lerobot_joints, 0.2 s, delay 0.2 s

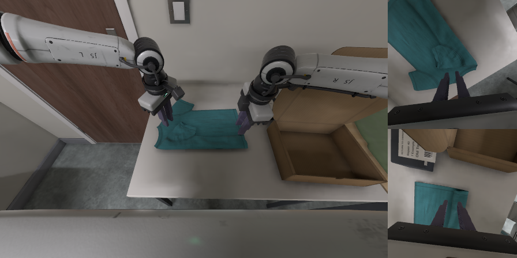R joints 94 45 -97 113 -95 83 -24, 441 -180 87, 10 -1 -99, -99 -4 -10, 31. L joints 107 27 -114 100 -82 71 -51, 473 105 89, 8 0 -100, -86 50 -7, 20. Torso joints 333. Base. Head 0 54. Camera 143 0 492, 58 0 -81, 0 -100 0
{"right_j1.pos": 93.6, "right_j2.pos": 45.2, "right_j3.pos": -96.7, "right_j4.pos": 112.9, "right_j5.pos": -94.8, "right_j6.pos": 83.4, "right_j7.pos": -24.4, "right_grip.pos": 24, "left_j1.pos": 107.1, "left_j2.pos": 26.6, "left_j3.pos": -113.7, "left_j4.pos": 99.6, "left_j5.pos": -81.6, "left_j6.pos": 70.6, "left_j7.pos": -50.8, "left_grip.pos": 15, "t1.pos": 333.3, "forward.pos": 0.0, "left.pos": 0.0, "turn_left.pos": 0.0, "pan.pos": 0.1, "tilt.pos": 54.4}

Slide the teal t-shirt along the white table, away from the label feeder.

{"right_j1.pos": 88.1, "right_j2.pos": 43.4, "right_j3.pos": -98.7, "right_j4.pos": 110.2, "right_j5.pos": -95.3, "right_j6.pos": 80.8, "right_j7.pos": -25.0, "right_grip.pos": 11, "left_j1.pos": 101.5, "left_j2.pos": 20.4, "left_j3.pos": -114.6, "left_j4.pos": 100.5, "left_j5.pos": -83.1, "left_j6.pos": 67.6, "left_j7.pos": -42.9, "left_grip.pos": 12, "t1.pos": 333.3, "forward.pos": 0.0, "left.pos": 0.0, "turn_left.pos": 0.0, "pan.pos": 0.0, "tilt.pos": 54.3}
